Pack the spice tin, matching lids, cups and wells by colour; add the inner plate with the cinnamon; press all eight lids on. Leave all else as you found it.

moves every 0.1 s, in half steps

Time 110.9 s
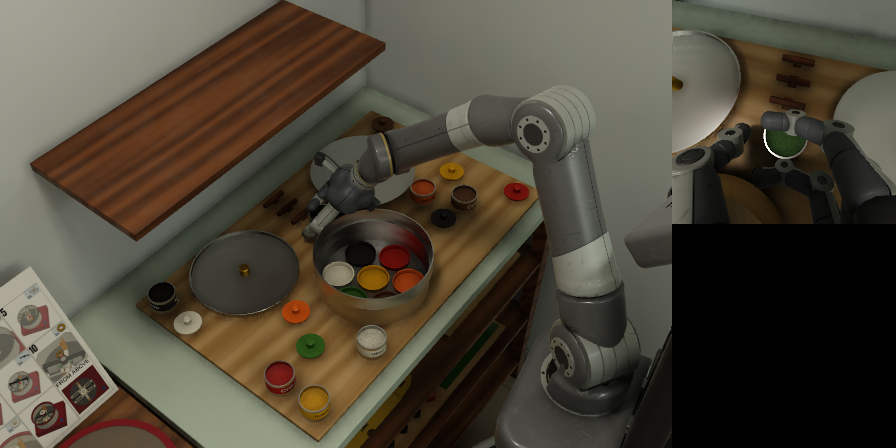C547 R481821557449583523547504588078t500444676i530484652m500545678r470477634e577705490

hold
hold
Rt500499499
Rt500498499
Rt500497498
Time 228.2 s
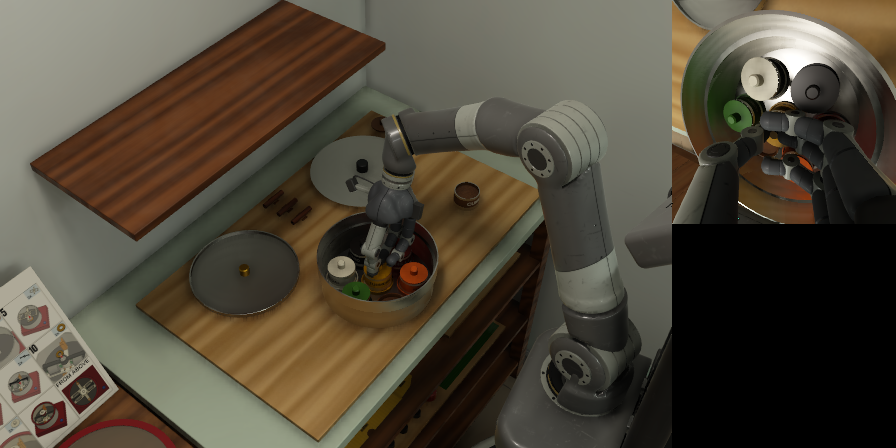C547 R512815518483595473552532579009t500470681i530483652m500502670r470484652e575697469

R500510500
hold
Rm500490495
R500502500m500486492
Rt500493499m500486491
Rt500481499
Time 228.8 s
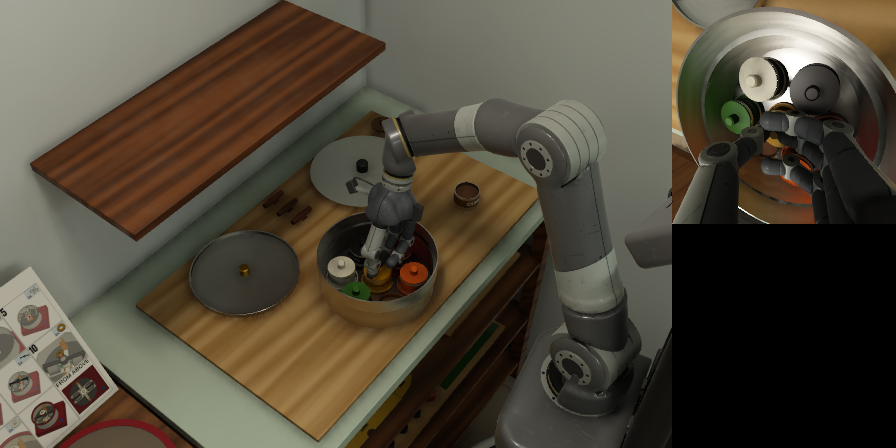C547 R512815518483595473552532579009t500470681i530483652m500502670r470484652e575697470

Rt500482498m500486491
Rt500483497m500487491
Rt500481497m500494497
Rt500487498m500503504
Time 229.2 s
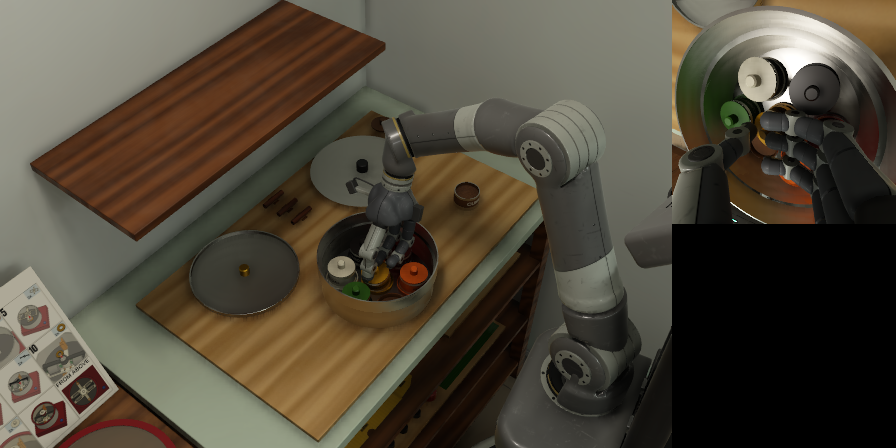C547 R512816518483595473552532579015t500448679i530483652m500486660r470484652e575698470

Rt500494500m500512509
Rt500500501m500514509
Rt500502501m500515509
Rm500515509
